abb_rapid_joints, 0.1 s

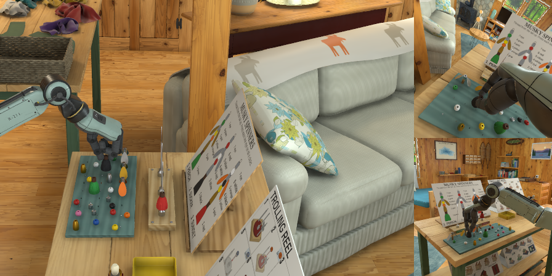R joints -1 13 100 -6 -75 25, 672 22 955, 6 16 -99, 94 -35 0, 0, tips 20 41 149, 22 68 151, 8 52 84, -13 49 75. Torso joints 755. Camera 200 -1578 1865, 39 80 -45, 91 -42 5
MoveAbsJ [-1.2,12.8,99.8,-5.6,-75.0,24.5], vmax, fine, tool0;
g_MoveTo 0.4;
Set_thumb [19.7,40.8,148.7];
Set_index [21.6,68.1,150.6];
Set_middle [8.3,52.5,84.0];
Set_ring [-13.4,48.6,75.0];
Set_torso [755.2];

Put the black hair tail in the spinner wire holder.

MoveAbsJ [1.3,16.0,101.3,-3.9,-79.4,21.8], vmax, fine, tool0;
g_MoveTo 0.0;
Set_thumb [20.6,48.3,146.8];
Set_index [22.6,61.1,148.2];
Set_middle [8.3,52.3,80.6];
Set_ring [-13.4,49.1,72.3];
